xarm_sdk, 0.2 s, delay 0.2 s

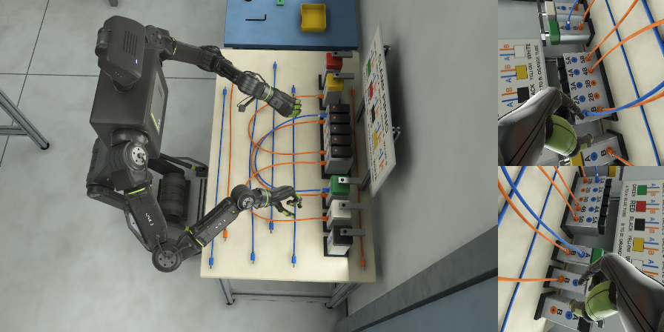R 566 -275 143, 64 -42 -64, 55 84 0, 13, tips 15 27 125, 15 67 125, 6 43 74, -10 40 66, -21 39 60. L 565 135 143, 62 46 -64, -59 81 1, 13, tips 15 -27 124, 15 -67 126, 6 -43 73, -10 -40 66, -22 -39 60. Base. Camera 448 -786 1607, -3 42 -91, 100 4 -1
right.set_servo_cartesian([566.0, -274.7, 143.1, 179.7, 50.0, 146.7])
right.set_gripper_position(117)
right.move_thumb(15.2, 26.9, 124.7)
right.move_index(15.2, 67.3, 125.2)
right.move_middle(6.0, 43.0, 74.0)
right.move_ring(-9.6, 40.3, 66.0)
right.move_little(-21.0, 39.5, 59.5)
left.set_servo_cartesian([565.4, 135.2, 142.6, 179.5, 50.1, -144.1])
left.set_gripper_position(119)
left.move_thumb(15.3, -26.6, 124.3)
left.move_index(15.0, -67.0, 125.6)
left.move_middle(6.4, -43.1, 73.3)
left.move_ring(-9.7, -39.9, 65.8)
left.move_little(-21.6, -39.0, 59.6)
base.move(0.0, 0.0, 0.0)

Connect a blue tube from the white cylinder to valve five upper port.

right.set_servo_cartesian([539.0, -278.0, 137.4, 179.3, 50.7, 129.3])
right.set_gripper_position(114)
right.move_thumb(15.4, 26.4, 124.9)
right.move_index(15.1, 66.9, 125.2)
right.move_middle(5.9, 43.2, 74.4)
right.move_ring(-9.7, 40.3, 66.1)
right.move_little(-20.7, 39.5, 59.5)
left.set_servo_cartesian([538.6, 232.5, 135.9, 179.5, 51.3, -127.5])
left.set_gripper_position(114)
left.move_thumb(15.5, -26.7, 124.3)
left.move_index(14.5, -67.0, 125.4)
left.move_middle(6.4, -43.8, 74.1)
left.move_ring(-9.8, -39.8, 65.8)
left.move_little(-21.4, -39.1, 59.6)
base.move(-0.1, 0.0, 0.0)
